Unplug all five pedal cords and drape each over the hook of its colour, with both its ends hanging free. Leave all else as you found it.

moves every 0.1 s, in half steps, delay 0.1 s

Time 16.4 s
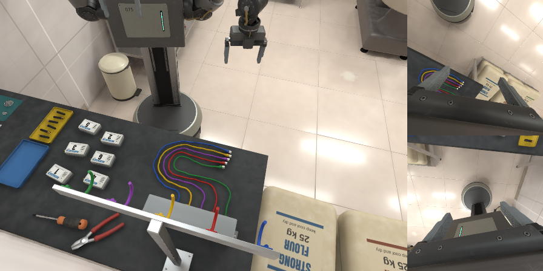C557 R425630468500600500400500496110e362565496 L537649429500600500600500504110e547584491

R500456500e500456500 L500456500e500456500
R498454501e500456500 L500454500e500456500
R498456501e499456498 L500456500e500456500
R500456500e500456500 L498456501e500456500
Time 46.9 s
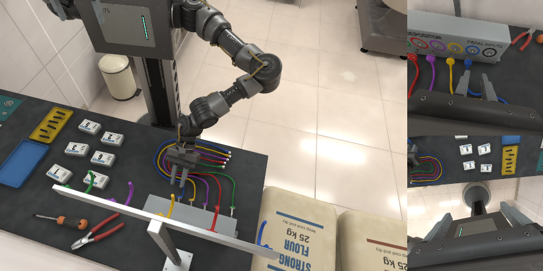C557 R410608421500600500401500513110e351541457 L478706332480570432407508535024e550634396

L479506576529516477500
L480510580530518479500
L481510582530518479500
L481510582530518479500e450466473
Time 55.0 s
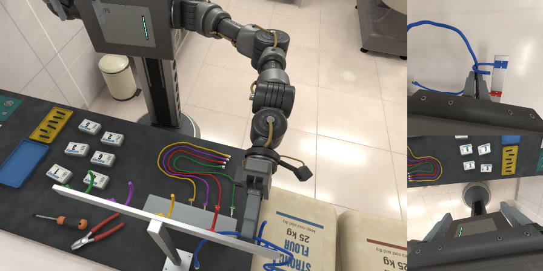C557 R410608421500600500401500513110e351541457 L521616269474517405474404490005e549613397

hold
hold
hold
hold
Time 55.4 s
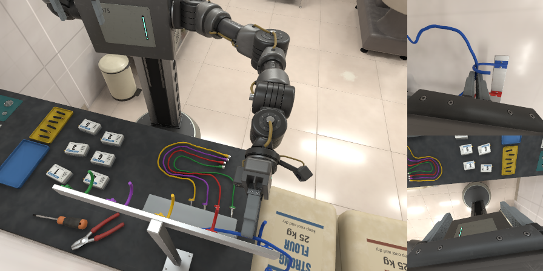C557 R410608421500600500401500513110e351541457 L521616269474517405474404490005e549613397

hold
hold
hold
hold
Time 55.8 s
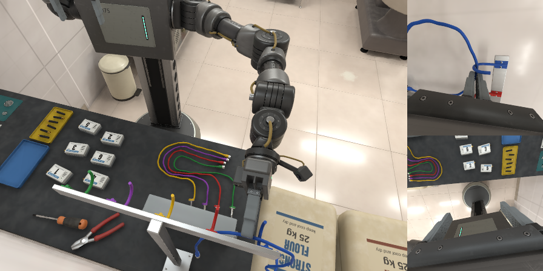C557 R410608421500600500401500513110e351541457 L521616269474517405474404490005e549613397

hold
hold
hold
hold
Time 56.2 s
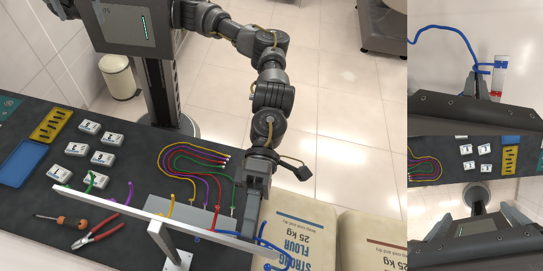C557 R410608421500600500401500513110e351541457 L521616269474517405474404490005e549613397

hold
hold
hold
hold
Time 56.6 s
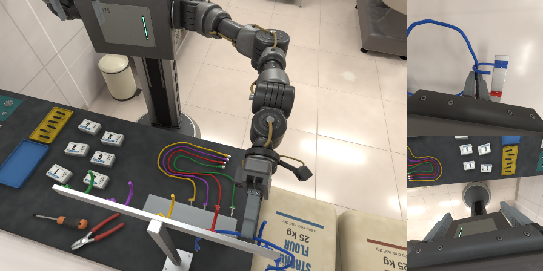C557 R410608421500600500401500513110e351541457 L521616269474517405474404490005e549613397

hold
hold
hold
hold
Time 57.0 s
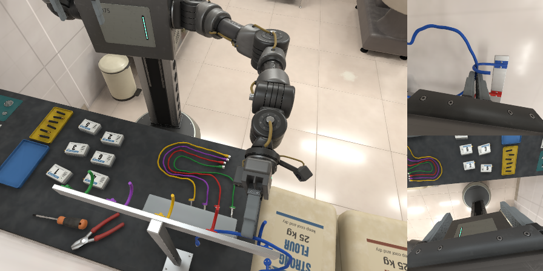C557 R410608421500600500401500513110e351541457 L521616269474517405474404490005e549613397

hold
hold
hold
hold
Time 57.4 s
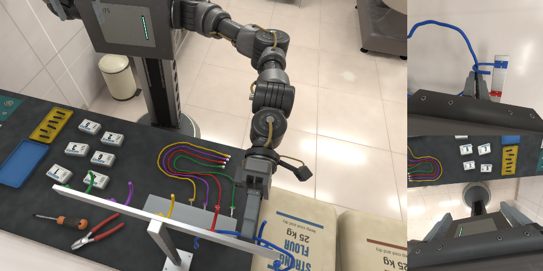C557 R410608421500600500401500513110e351541457 L521616269474517405474404490005e549613397

hold
hold
hold
hold
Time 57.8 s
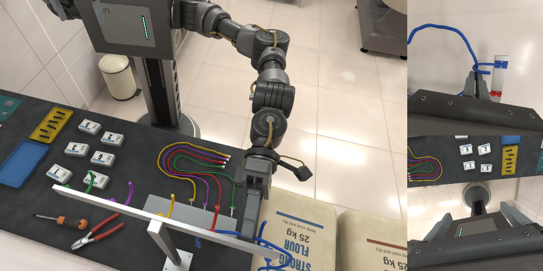C557 R410608421500600500401500513110e351541457 L521616269474517405474404490005e549613397

hold
hold
hold
L498500501500502500521
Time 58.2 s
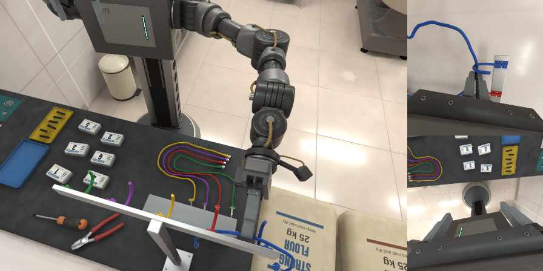C557 R410608421500600500401500513110e351541457 L521616269474517405474404490005e549613397

hold
hold
hold
hold
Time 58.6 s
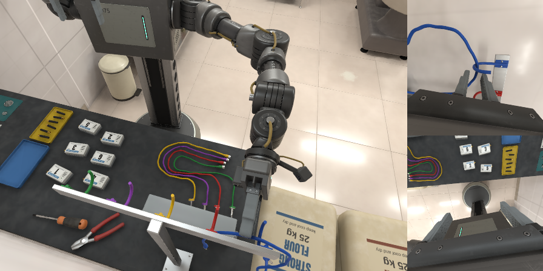C557 R409608421500600500401500513110e351541457 L521616269473517405474404490026e549613397

L503500512503500496500
L506500526505500491500
L511500552507504481500
L518504576511506473497
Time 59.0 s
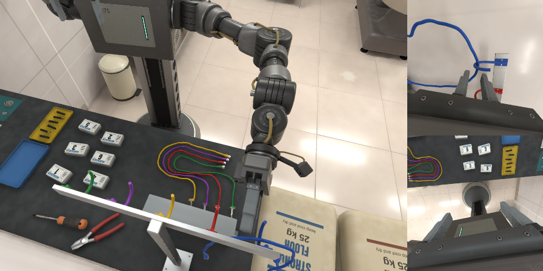C557 R409608421500600500401500513110e351541457 L522617273474521406470405488026e551612399

L516510590515508466500e550464560
L502522590519510465500e540468552
L486538584519512465500e530478539
L471552575519514465500
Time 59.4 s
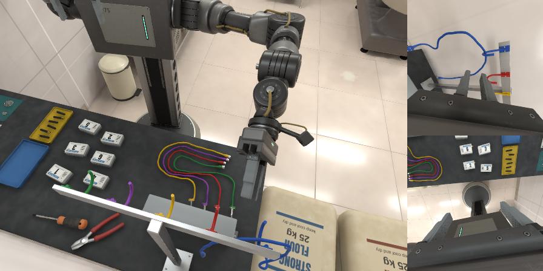C557 R410608421500600500401500513110e351541457 L524620290475535410449416481023e561607409

L461564567519514465500
L455568563521516464500
L453572564519518465500
L451570565520518466500
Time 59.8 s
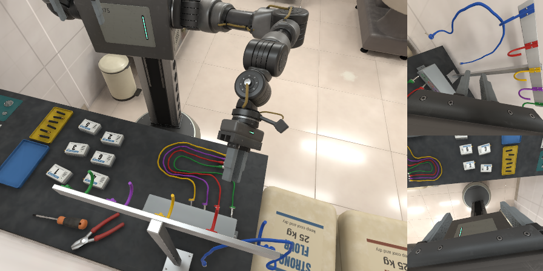C557 R410608421500600500401500513110e351541457 L517632304477552418428434479023e564605414

L451572565520520468500
L451570565519520469500e487484491
L453572564519522469500
L451570565519522471500
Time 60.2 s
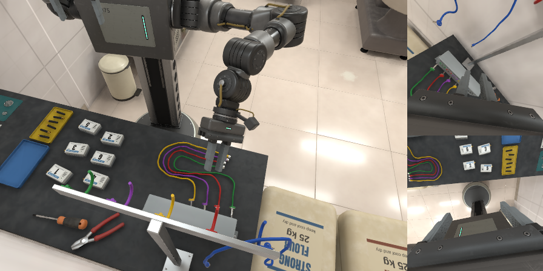C557 R410608421500600500401500513110e351540457 L507647317480566428412455483023e563604413

L451570565522524472500
L452570567520524473500
L454568566521526475500
L452568567521526475500
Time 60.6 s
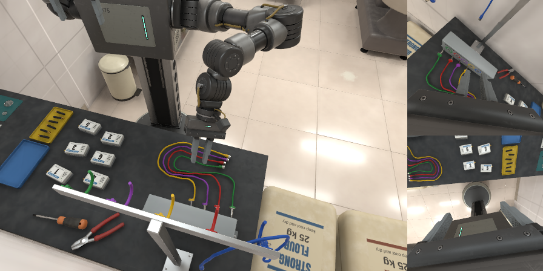C557 R410608421500600500401500513110e351540457 L498661331484579440403475494023e558602409

L452568567522528476500e460488468
L454570566522528476500
L454568566521528479500
L452568567522530481500
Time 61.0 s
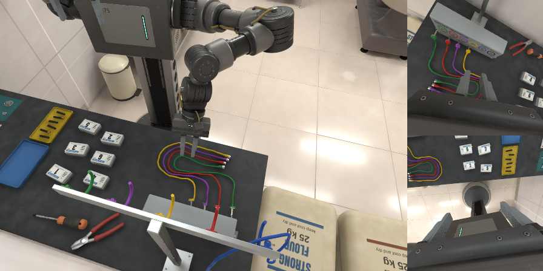C557 R410608421500600500401500513110e351541457 L488675344488589456401492510023e551600403

L452566567523530483500
L454566566523530483500
L452568567523530483500
L452566567524532484500e437514459
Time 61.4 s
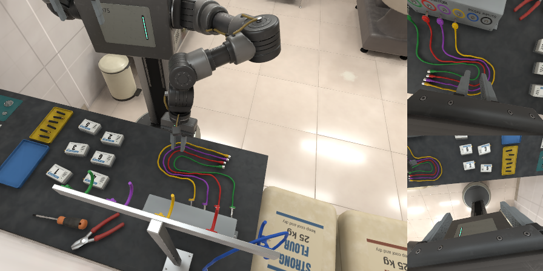C557 R410608421500600500401500513110e351541457 L479688358492596471405501530023e540602394

L453566569524532486500e437518461
L455566568524532489500e436524464
L456562565523530492500
L459558559521528492500
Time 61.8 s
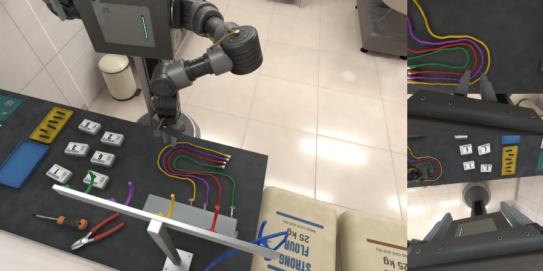C557 R409608421500600500401500513110e351541457 L470702371497599489414503551023e527606386

L469544546517522494500
L478530533512516497500
L488514517506508499500
hold
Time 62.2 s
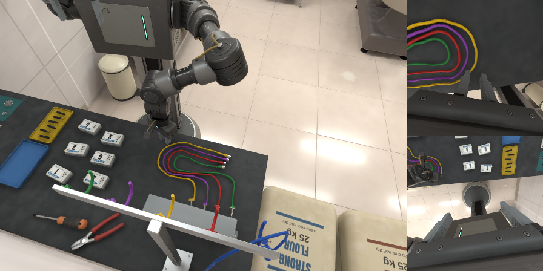C557 R409608421500600500401500513110e351541457 L464710380500600499422500563023e518611382

hold
hold
hold
L497510493
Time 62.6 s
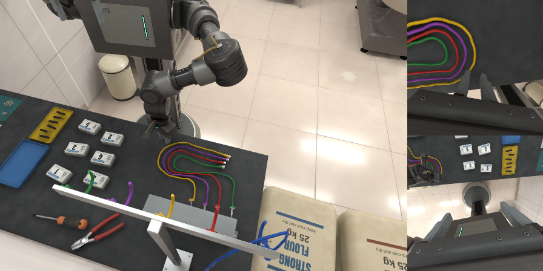C557 R410608421500600500401500513110e351541457 L464710380500600500423500563023e517612381

L493522486
L488538479502498499500
L487546477
L491540485
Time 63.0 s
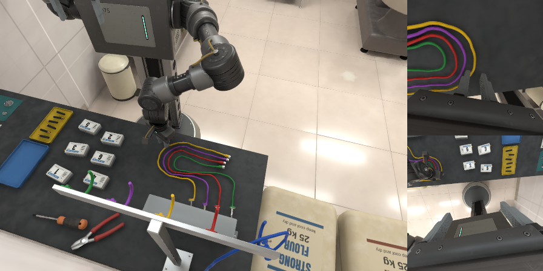C557 R410608421500600500401500513110e351541457 L462716377500600501422500563023e515615380

L497528493
L500514500
hold
hold
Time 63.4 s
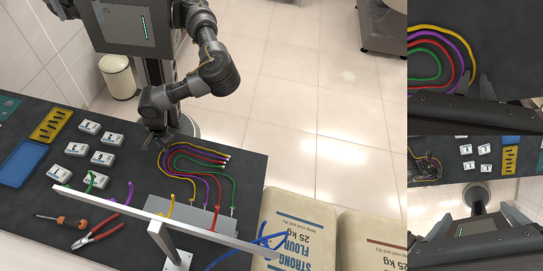C557 R410608421500600500401500513110e351541457 L461721376500600501422500563023e513620379

L500500500
L500500500500500500477
hold
hold
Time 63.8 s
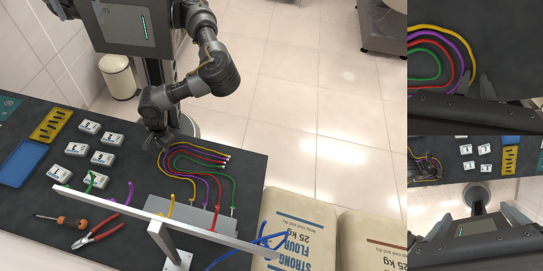C557 R409608421500600500401500513110e351541457 L461721376500600501422500563023e513620379

hold
hold
hold
hold
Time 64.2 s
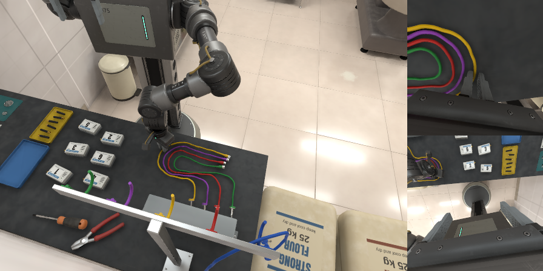C557 R410608421500600500401500513110e351541457 L461721376500600501422500563006e513620379

hold
hold
hold
L500498500498498501500
L499486498494494501500
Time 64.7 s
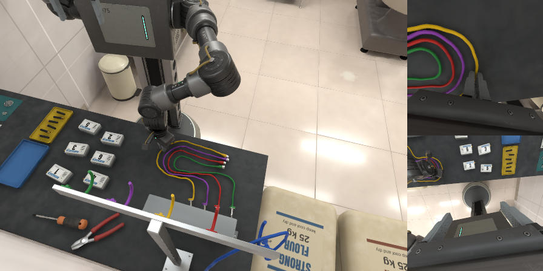C557 R410608421500600500401500513110e351541457 L461721376500600501422500563005e513620379

L501468497490488502500
L504444489485480505500
L507428481482474509500e526444517
L509422472478470510500e534444520
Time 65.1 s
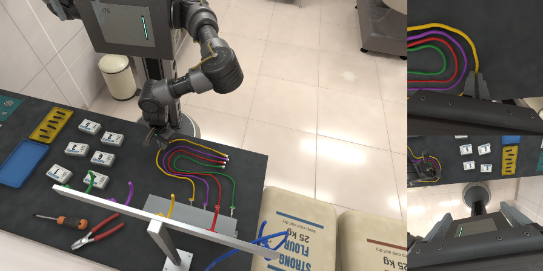C557 R409608421500600500401500513110e351541457 L461715375498600494417502556005e516616380

L514422465478468510500e537448522
L516422459477468513500e536454525
L515422457477468513500
L516424459478468515500
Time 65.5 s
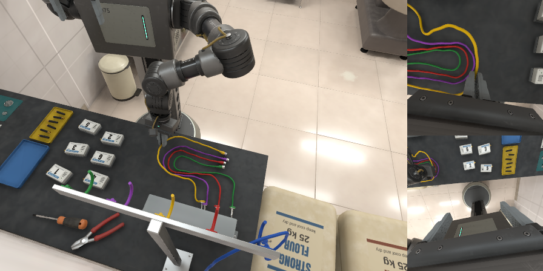C557 R410608421500600500401500513110e351541457 L464699368494597478407502536005e523605385

L516422459479470517500
L516422459480470518500
L516422459480470518500
L514422460481470520500
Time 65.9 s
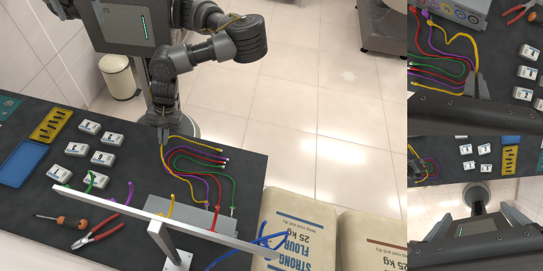C557 R409608421500600500401500513110e351541457 L467683360489592462401495515005e531598391

L514422460479472521500e530470530
L516420459480472523500
L514420460480474523500
L516420459481474525500
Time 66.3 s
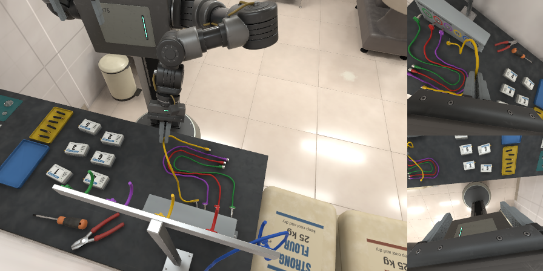C557 R409608421500600500401500513110e351540457 L470668352485584447402481497005e538592397

L516422459481474525500
L515422457481476526500
L514424456481476529500e527494525
L513424452481478529500e526496523
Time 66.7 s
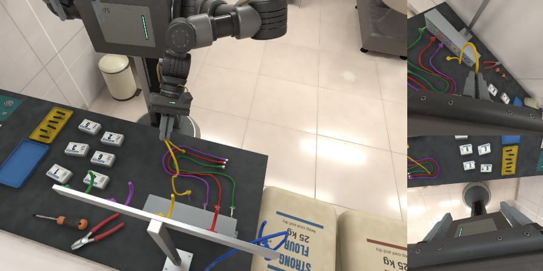C557 R410608421500600500401500513110e351540457 L473652343482573434409462483005e544590402

L513428452481478531500e522500518
L511430448481480531500e519506513
L512432446481480531500e520510510
L511434444482482533500e516514506
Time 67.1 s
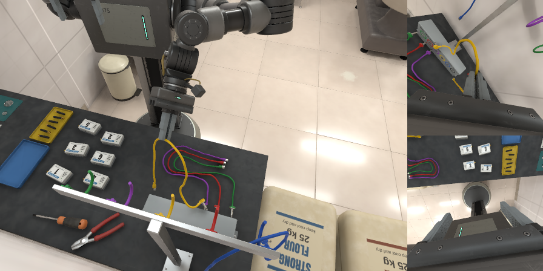C557 R410608421500600500401500513110e351541457 L476637333478560423423441476005e548590406

L510434442482484533500e513512505
L509438440483486534500
L508438437483486534500
L509442434481486535500
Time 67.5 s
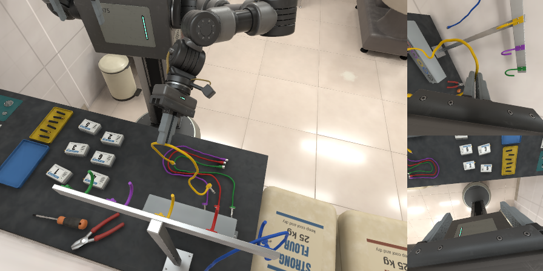C557 R410608421500600500401500513110e351541457 L478624321476545414441423476005e551592406

L507442430481488535500
L508446428482490537500
L507448426483492534500
L506458424487494528500e483516479
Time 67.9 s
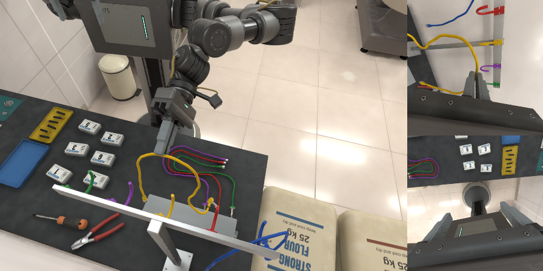C557 R410608421500600500401500513110e351541457 L479612307474529408465408481005e551597404

L504468425490496520500
L502482428493498512500
L501494436
L500504440
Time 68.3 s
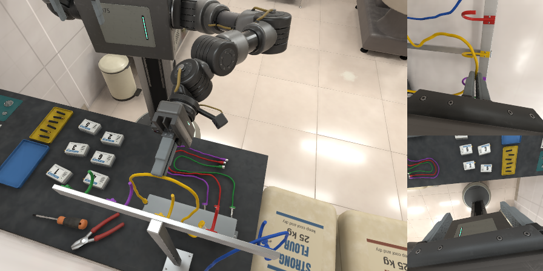C557 R410608421500600500401500513110e351541457 L480605292474518405480403487005e546600399

L501512446
L503532463
L500550480
L499548494e505522497
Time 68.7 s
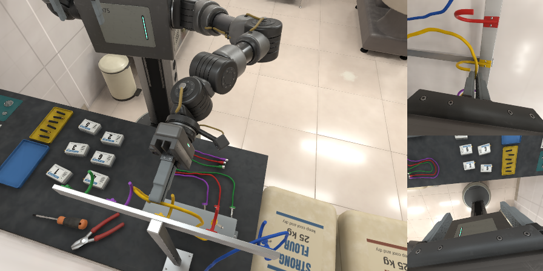C557 R409608421500600500401500513110e351541457 L481608281473518405481403487005e541603394

L499536498e504512498
L499516503
L499506503
hold
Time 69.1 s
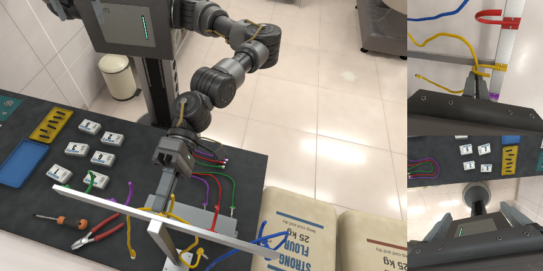C557 R410608421500600500401500513110e351540457 L481616280474517405481403488005e542607393

hold
hold
hold
hold
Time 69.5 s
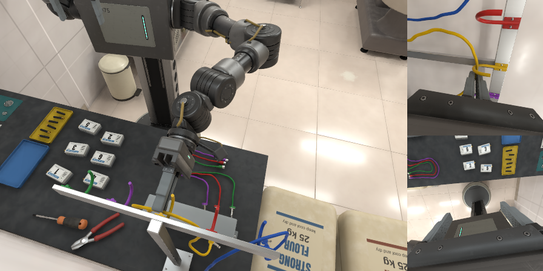C557 R410608421500600500401500513110e351540457 L481616280474517405481403488005e542607393

hold
hold
hold
hold
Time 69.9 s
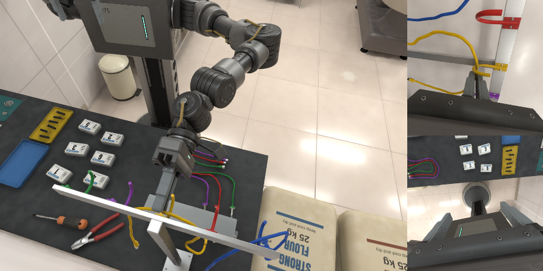C557 R410608421500600500401500513110e351540457 L481616280474517405481403487005e542607393

hold
hold
hold
hold
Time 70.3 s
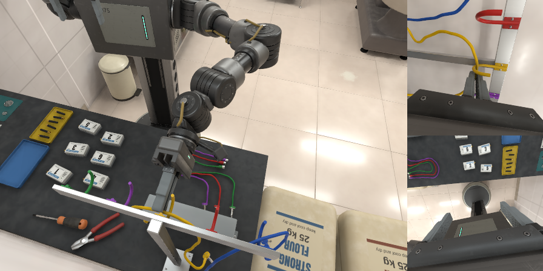C557 R410608421500600500401500513110e351540457 L481616280474517405481403487005e542607393

hold
hold
hold
hold
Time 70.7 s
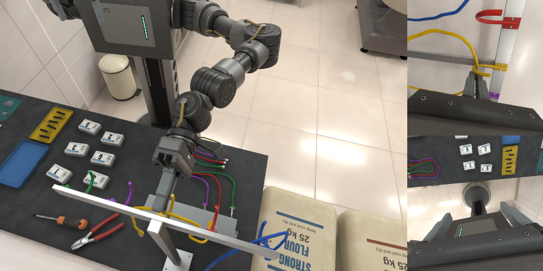C557 R410608421500600500401500513110e351540457 L481616280474517405481403487005e542607393

hold
hold
hold
hold
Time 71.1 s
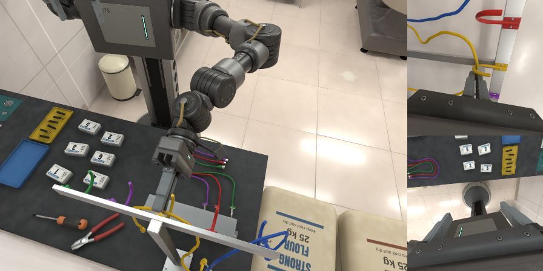C557 R410608421500600500401500513110e351540457 L481616280474517405481403487005e542607393

hold
hold
hold
hold
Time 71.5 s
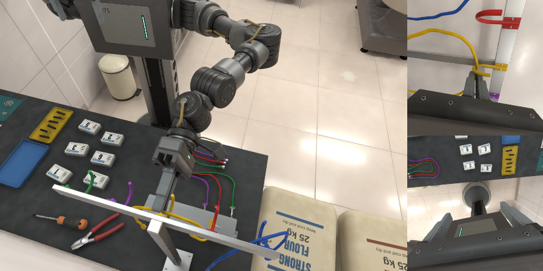C557 R410608421500600500401500513110e351540457 L481616280474517405481403487005e542607393

hold
hold
hold
hold
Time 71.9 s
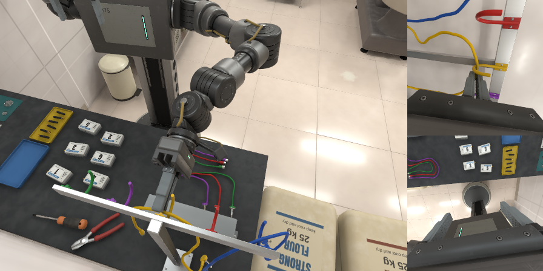C557 R410608421500600500401500513110e351540457 L481616280474517405481403487005e542607393

hold
hold
hold
L498500501500500500521
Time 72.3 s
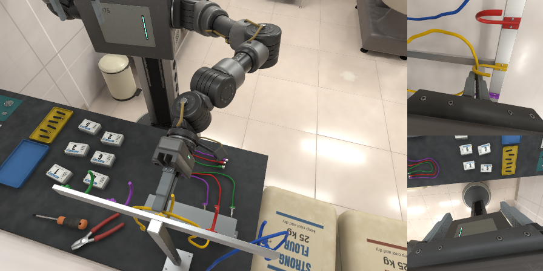C557 R410608421500600500401500513110e351540457 L481616280474517405481403487005e542607393

hold
hold
hold
L501500502
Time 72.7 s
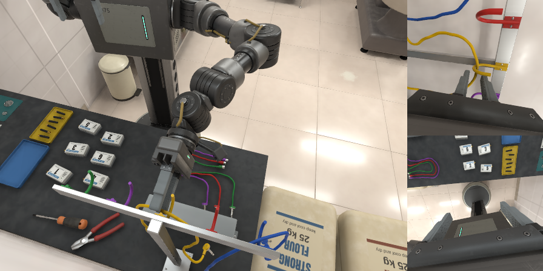C557 R410608421500600500401500513110e351540457 L480616280474517405481403487026e542607393

L504500514503500496500
L509500529506502490500
L513500556512504479500
L520504579518506472497
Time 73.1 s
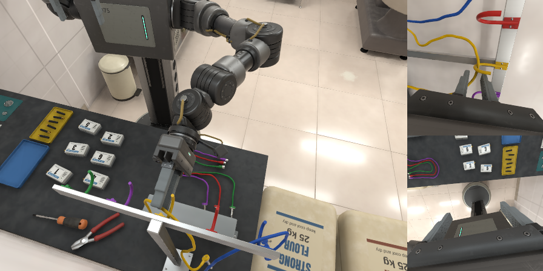C557 R410608421500600500401500513110e351540457 L481616283474520406478404486026e543606395

L515514588520508468500
L510528586521510466500e520462533
L498548576523512465500e508466523
L492562568524512467500e499474512
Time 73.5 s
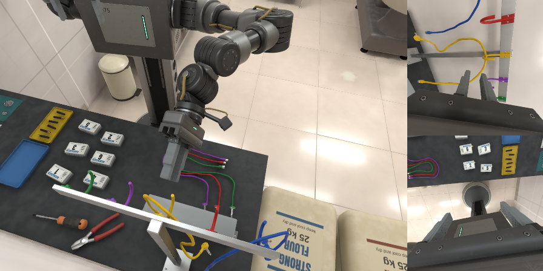C557 R410608421500600500401500513110e351541457 L484619299475537410457413476023e549599402

L482574561524514467500e491482500
L480580560524516467500e486488493
L477584559523516469500e481492489
L477586559523518469500e479492488
